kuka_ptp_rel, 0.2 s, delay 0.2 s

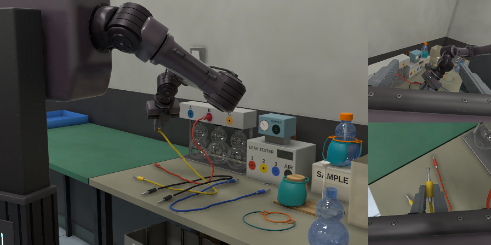R joints 43 41 -56 108 -57 -35 80, 517 -44 183, 43 41 -81, 69 -72 1, 12. L joints 29 67 -17 108 -42 48 -109, 493 159 478, 15 -99 -7, -98 -16 13, 110. Torso joints 811. Base. Camera -958 -907 522, 87 45 -18, 46 -89 0

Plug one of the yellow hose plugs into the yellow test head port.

R: PTP_REL {A1 -1.21, A2 1.11, A3 1.14, A4 0.90, A5 0.54, A6 -4.42, A7 5.38}
R: GRIP(0.1)
